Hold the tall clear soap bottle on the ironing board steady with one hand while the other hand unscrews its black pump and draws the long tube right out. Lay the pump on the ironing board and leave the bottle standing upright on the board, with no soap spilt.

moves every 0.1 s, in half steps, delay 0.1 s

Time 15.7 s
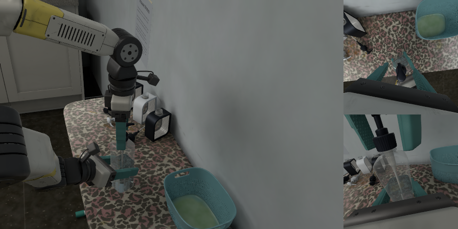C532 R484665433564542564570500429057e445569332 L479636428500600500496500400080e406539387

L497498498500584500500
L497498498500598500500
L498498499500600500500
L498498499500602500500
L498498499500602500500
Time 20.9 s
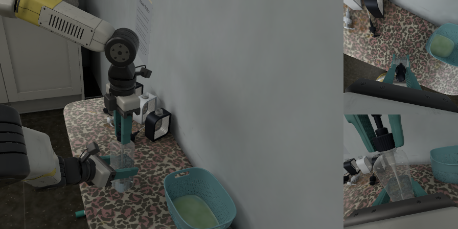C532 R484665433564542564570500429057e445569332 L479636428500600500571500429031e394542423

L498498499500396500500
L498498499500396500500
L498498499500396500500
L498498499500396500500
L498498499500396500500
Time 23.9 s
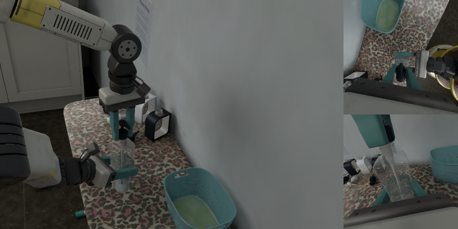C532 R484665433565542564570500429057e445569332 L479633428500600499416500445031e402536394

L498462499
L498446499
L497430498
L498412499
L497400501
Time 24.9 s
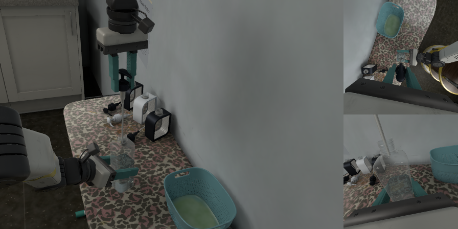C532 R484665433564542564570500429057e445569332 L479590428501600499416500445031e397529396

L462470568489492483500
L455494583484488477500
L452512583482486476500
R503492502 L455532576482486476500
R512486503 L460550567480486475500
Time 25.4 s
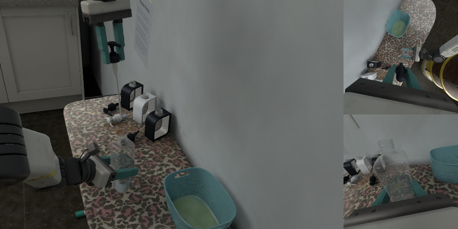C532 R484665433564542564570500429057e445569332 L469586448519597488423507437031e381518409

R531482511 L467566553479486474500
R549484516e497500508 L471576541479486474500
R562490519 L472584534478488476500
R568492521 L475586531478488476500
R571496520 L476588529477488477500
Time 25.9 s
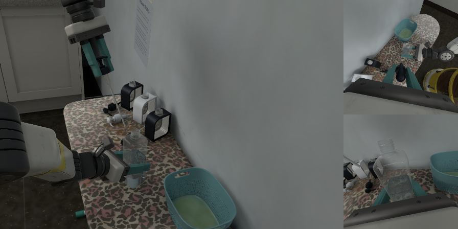C532 R497662437564542564570500429057e445570333 L461607462543586472434509426031e371519423

R569496519 L478588526477488477500
R557502516 L481588526477490477500
R541504510 L482590524476490479500
R524506507 L483592522477490480500
R515506503 L485592519479492481500
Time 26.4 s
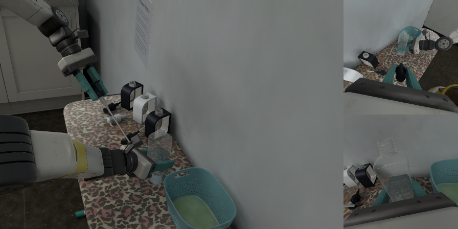C532 R513664442564542564570500429057e445578336 L456633470563567460444503417031e368536444

R506504502 L492588512484494487500
R503500499 L497584505492498494500e516576537
L496572502e519562522
L489560505e511550519
R499498497 L482554509e504544519
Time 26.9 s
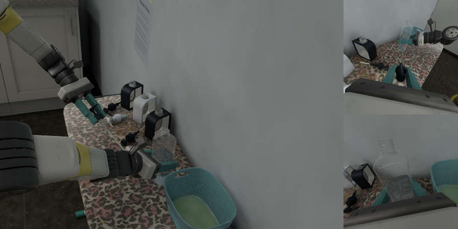C532 R514665443564542564570500429057e445579336 L454656473569557455446499416031e370554455

L478554512e501546520
L479556510e501548520
L480558508e501550517
L484552506e503548514
L491544503503498499500e503540509
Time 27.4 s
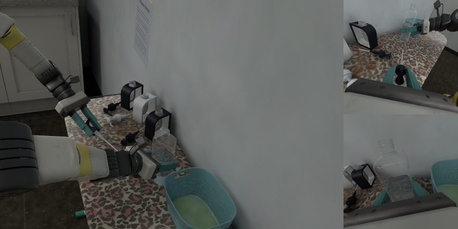C532 R514665443564542564570500429057e445579336 L448672476569557455446499416031e369567460

L494532501
L497518501
L498510499
L498506499
hold
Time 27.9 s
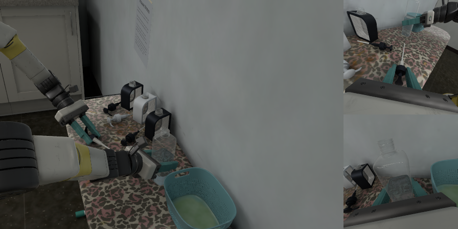C532 R514665443564542564570500429057e445579336 L448679477570557456447500415031e369571461

hold
R499500497500500500529 L499498497500500500540
L499498497500500500540
L499498497500500500540
L499498497500500500540
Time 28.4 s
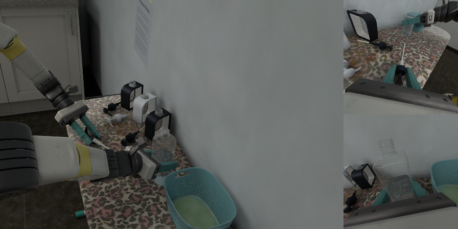C532 R514665443564542564570500429058e445579336 L448679477570557456447500415031e369571461

L499498497500500500540
L498498499500500500519
hold
hold
hold
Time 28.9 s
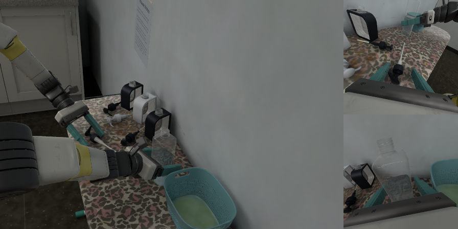C532 R515665443564542564570500429086e445579336 L447679477570557456447500415080e369571461

hold
R498496496 L499496497
R492492490 L497486498
R482486481e500480493 L492474502
R467476466 L483454508
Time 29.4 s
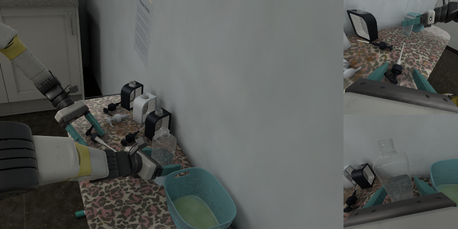C532 R513665442564542564570500429086e445577335 L447678477570557456447500415080e368569461

R453468452 L476436511
R443458441 L467420517
R440450439 L460418521
R444448444 L458426523
R453454452e486442467 L462438521
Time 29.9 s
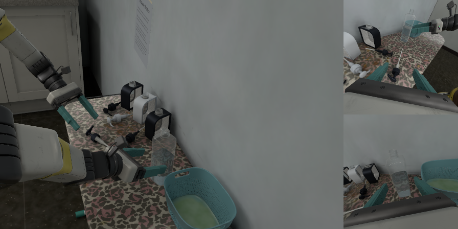C532 R499654428565542564570500429086e444560322 L439659482570557456447500415080e361554459

R467466466 L473454516
R480478480 L484472509
R492488490 L492486502
R498494496
hold
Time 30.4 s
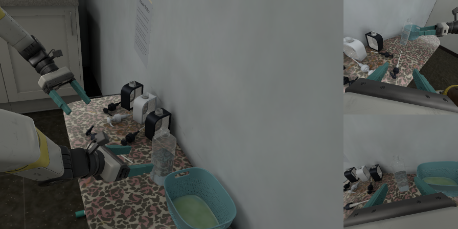C532 R493647421565542564570500429086e442553319 L434650486570557456447500415080e358550458

hold
hold
hold
L502498497
hold
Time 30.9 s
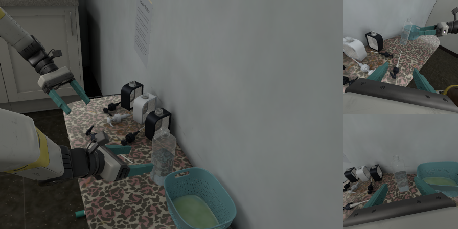C532 R493647421564542564570500429086e442553319 L434650486570557456447500415080e359550458

hold
hold
hold
hold
hold
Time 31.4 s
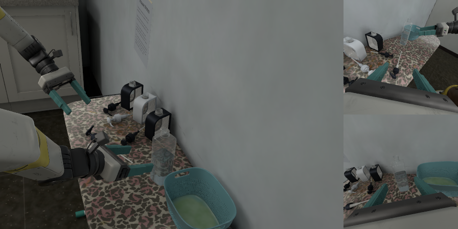C532 R493647421564542564570500429086e442553319 L434650485570557456447500415080e359550458

hold
hold
hold
hold
hold
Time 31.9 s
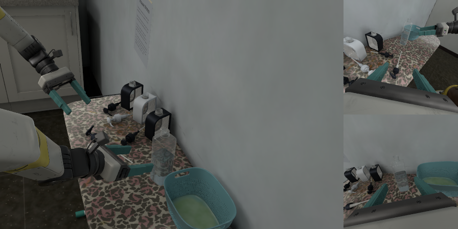C532 R493647421564542564570500429086e442553319 L434650485570557456447500415080e359550458

hold
hold
hold
hold
hold
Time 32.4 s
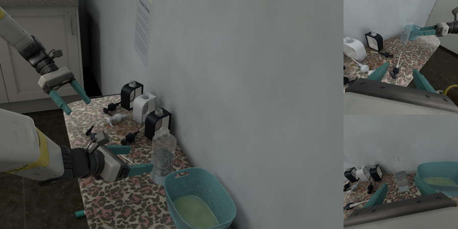C532 R493647421564542564570500429086e442553319 L434650486570557456447500415080e359550458

done
